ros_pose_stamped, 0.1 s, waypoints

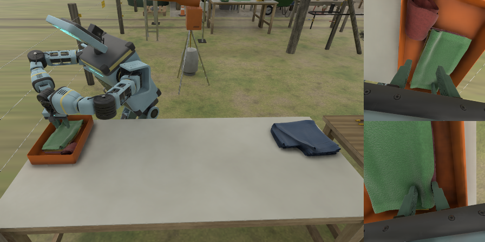R 426 -70 37, -5 18 -98, 73 -66 -16, 30. L 478 138 163, -11 -13 -99, 74 -67 1, 50. Base. Camera 730 1313 931, -58 -57 -58, -71 71 1
right_pose: {position: {x: 0.4264, y: -0.0695, z: 0.0370}, orientation: {x: -0.911, y: -0.402, z: -0.011, w: 0.092}}
right_gripper: {position: 0.0301}
left_pose: {position: {x: 0.4775, y: 0.1380, z: 0.1631}, orientation: {x: 0.910, y: 0.405, z: -0.076, w: 0.039}}
left_gripper: {position: 0.0500}
base: {forward: 0.0000, left: 0.0000, turn_left: 0.000}

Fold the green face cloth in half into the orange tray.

right_pose: {position: {x: 0.4279, y: -0.0712, z: 0.0362}, orientation: {x: -0.910, y: -0.401, z: -0.008, w: 0.107}}
right_gripper: {position: 0.0320}
left_pose: {position: {x: 0.4768, y: 0.1377, z: 0.1625}, orientation: {x: 0.910, y: 0.405, z: -0.075, w: 0.040}}
base: {forward: 0.0000, left: -0.0001, turn_left: 0.000}
